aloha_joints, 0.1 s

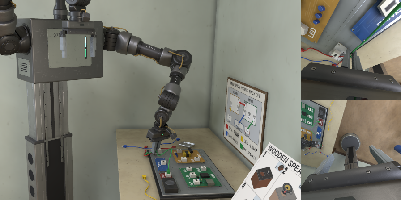R joints 151 14 -118 124 -46 42 -158, 373 -102 544, 0 0 -100, 0 -100 0, 110. L joints 73 40 -124 100 -57 -7 -38, 343 335 52, -28 3 -96, -11 -99 0, 7. Torso joints 924. Base. Camera 1452 -747 640, -71 67 -21, 68 73 2
[1.277, 0.704, -2.172, 1.752, -0.997, -0.129, -0.658, 0.07, 2.631, 0.247, -2.064, 2.167, -0.804, 0.742, -2.755, 1.00, 0.924, 0.000, 0.000, 0.000]

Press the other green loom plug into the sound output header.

[1.277, 0.704, -2.172, 1.753, -0.997, -0.129, -0.658, 0.00, 2.631, 0.247, -2.064, 2.167, -0.804, 0.742, -2.755, 1.00, 0.924, 0.000, 0.000, 0.000]
